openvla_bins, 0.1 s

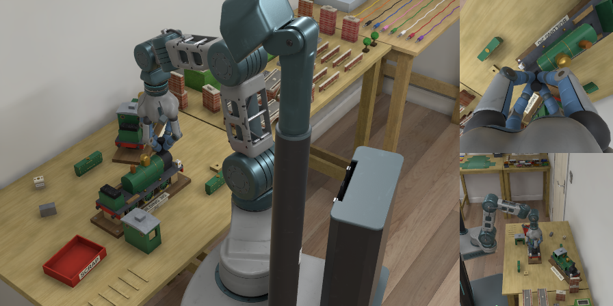R -180 -28 1655, 1 80 60, -85 -31 42, 12, tips 0 -16 156, 16 0 157, 0 15 157, -15 0 157. Base. Camera 1121, -1 -80 -60

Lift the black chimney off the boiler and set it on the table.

128 128 128 128 92 102 1 128 128 128 128 128 128 128 128 128 128 128 128 128 128 128
